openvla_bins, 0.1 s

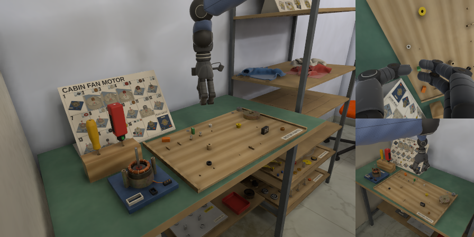R 115 -67 929, 7 93 37, 14 36 -92, 14, tips 0 -19 159, 15 18 160, -15 17 160. Base. Camera 445, -7 -92 -39

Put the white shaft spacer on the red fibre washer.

133 138 138 128 130 129 23 128 128 128 128 128 128 128 128 128 128 128 128
